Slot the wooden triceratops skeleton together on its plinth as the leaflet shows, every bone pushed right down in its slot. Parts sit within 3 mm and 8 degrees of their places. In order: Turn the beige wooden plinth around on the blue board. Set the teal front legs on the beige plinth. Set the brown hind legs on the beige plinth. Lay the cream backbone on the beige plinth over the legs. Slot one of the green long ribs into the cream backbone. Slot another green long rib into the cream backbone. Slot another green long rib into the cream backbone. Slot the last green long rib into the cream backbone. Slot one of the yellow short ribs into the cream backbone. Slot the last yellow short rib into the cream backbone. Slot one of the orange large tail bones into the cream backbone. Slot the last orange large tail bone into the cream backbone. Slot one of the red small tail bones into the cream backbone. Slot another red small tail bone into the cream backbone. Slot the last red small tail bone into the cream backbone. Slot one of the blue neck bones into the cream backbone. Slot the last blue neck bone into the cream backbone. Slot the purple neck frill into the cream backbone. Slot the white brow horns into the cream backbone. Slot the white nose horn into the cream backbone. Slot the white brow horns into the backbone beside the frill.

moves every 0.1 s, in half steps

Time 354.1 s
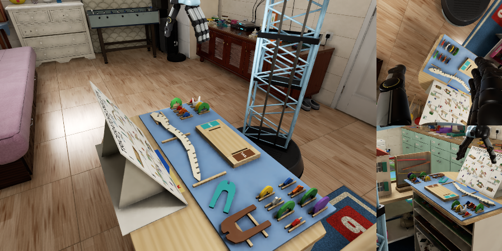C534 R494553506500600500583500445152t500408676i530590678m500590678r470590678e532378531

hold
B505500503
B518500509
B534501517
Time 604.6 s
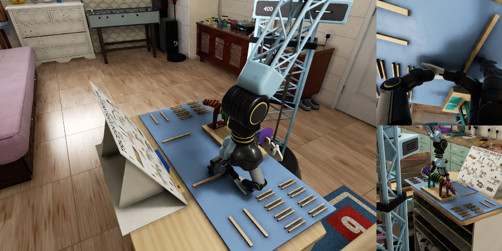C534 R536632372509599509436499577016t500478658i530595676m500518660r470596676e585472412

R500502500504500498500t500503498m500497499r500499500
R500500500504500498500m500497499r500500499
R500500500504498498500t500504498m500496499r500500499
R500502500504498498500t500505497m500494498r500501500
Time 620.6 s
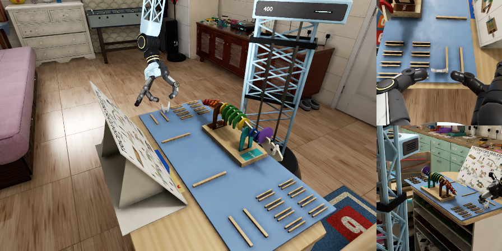C534 R470622490525582448410500456049t500463659i530625656m500535661r470625657e488457541

R505492492536496518500
R503494492537498517500
R503494492537498517500
R504494493536498518500
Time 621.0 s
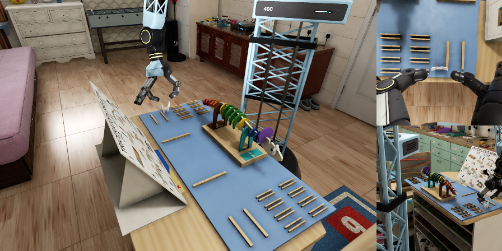C534 R470621489515594469411500455049t500463659i530625656m500535661r470625657e493446521

R504496493536498518500
R504498493534498517500e542476365
R503498492532498516500e544486369
R503502492527498513500e545496379
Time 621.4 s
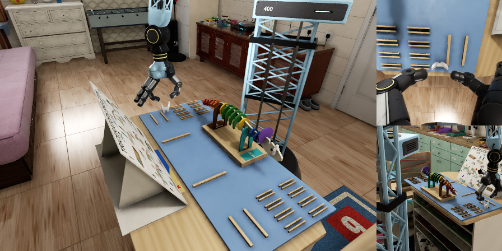C534 R470620489504600491411500454049t500463659i530625656m500535661r470625657e500440498

R503510495518498509500
R502520497511498505500
hold
R500508500
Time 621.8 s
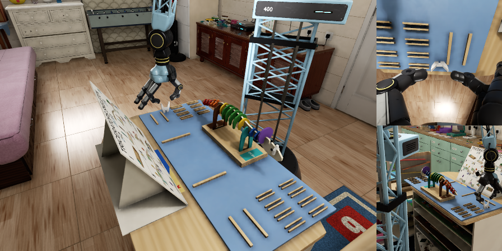C534 R470623488500600500412500453049t500463659i530625656m500535661r470625657e504443486

hold
hold
hold
R498510499500496500500
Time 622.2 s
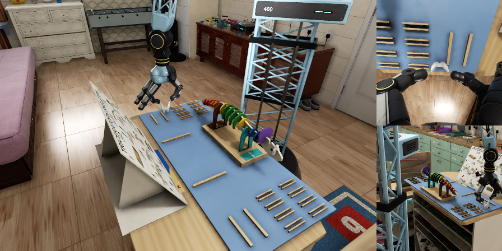C534 R471623488500600500412500453049t500463659i530625656m500535661r470625657e504443486

R497518498500492500500
R498526499
R498524499
R501522498
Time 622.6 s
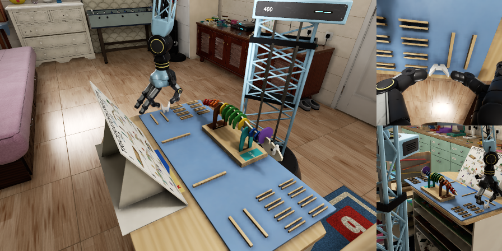C534 R470628488500600500413500450049t500463659i530625656m500535661r470625657e502447486

R501516498
R500508500
hold
hold
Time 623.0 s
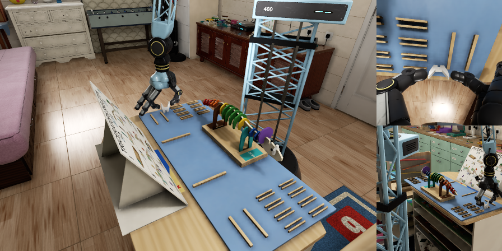C534 R470629488500600500413500450049t500463659i530625656m500535661r470625657e501449486

Rt500504499m500497499
Rt500505499m500495499
hold
Rm500495500
Rt500504500m500495500
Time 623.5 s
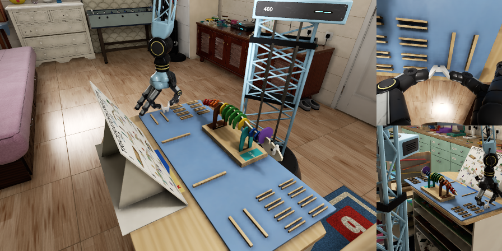C534 R470629488500600500413500450040t500467658i530625656m500530660r470625657e501449486

Rt500502500i500499501m500499500
Rt500503499i500498502m500497498r500498502
Rt500505498i500493506m500494497r500493506
Rt500506498i500493506m500492497r500493506
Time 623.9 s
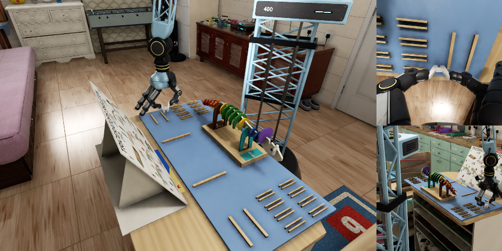C534 R470629488500600500413500450038t500468658i530623658m500529660r470623659e501449486

Ri500492506r500492506
R500494500i500492506r500492506
R501482498i500492506r500492506
R507466493i500492505r500492505
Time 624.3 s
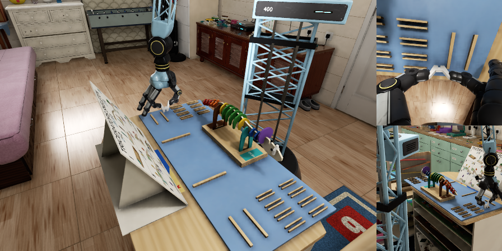C534 R470628488500600500413500450037t500469658i530613666m500529660r470613666e501447486

R516450482i500492505r500492505
R531440467i500492505r500492505
R546436451i500492505r500492505
R556436439i500492505r500492504
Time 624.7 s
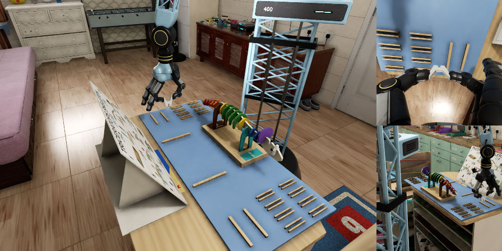C534 R476617482500600500413500450037t500469658i530603672m500529660r470603672e509437482

R562440433
R563444432
R566450431501502498500i500499500r500496502
R567452426
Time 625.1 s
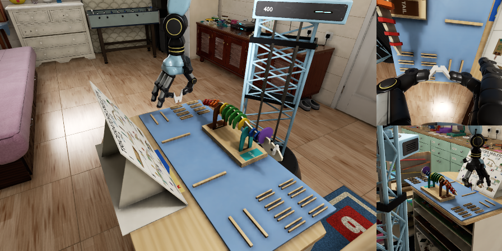C534 R488606468500600500413499451037t500469658i530598676m500529660r470597675e523426471

R568456425e587462432
R570458426i500498500r500499500e589466436
R570460426e589468443
R571462427i500497501e589472451
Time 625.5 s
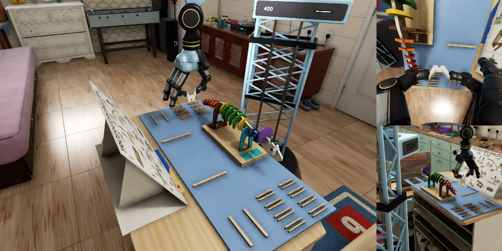C534 R502597453500600500413500451037t500469658i530596676m500529660r470594676e540418460

R570464426e593474453
R572466423e593478456
R572468423e594482458
R572472423502502501500e593486460
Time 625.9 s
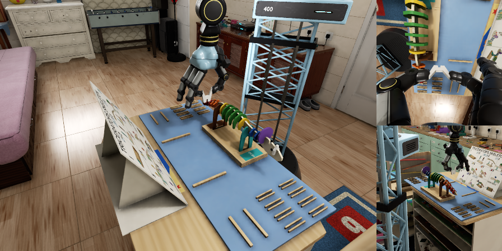C534 R516590437500600500413500451037t500469658i530594676m500529660r470594676e558414451

R572474423e592490462
R573478421e589494465
R573480421e587498468
R573484421e585502472
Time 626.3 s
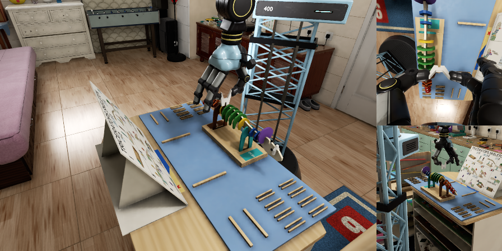C534 R530585422499600501412500452037t500469658i530594676m500529660r470594676e576412444

R573486421e582504472
R574492422e580510473
R573496421e575516472
R573506421498502499500e571522472
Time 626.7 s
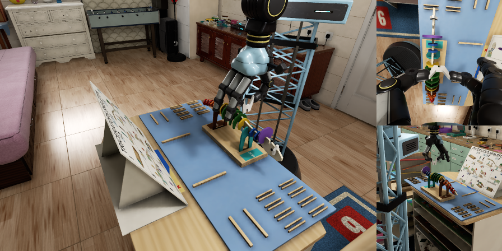C534 R545583406499600501412500452037t500469658i530594676m500529660r470594676e593414438

R573514421e563530469
R565530430e550536468
R552540446500500500500e532542469
R532550466
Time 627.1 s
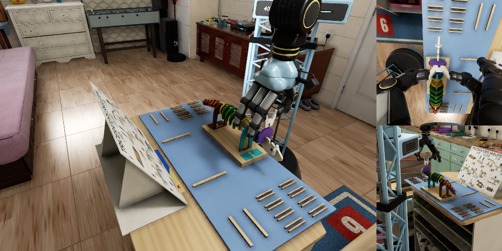C534 R558588391499600501412500453037t500469658i530594676m500529660r470594676e604421431

R515550484
R504538493
R500520500
hold
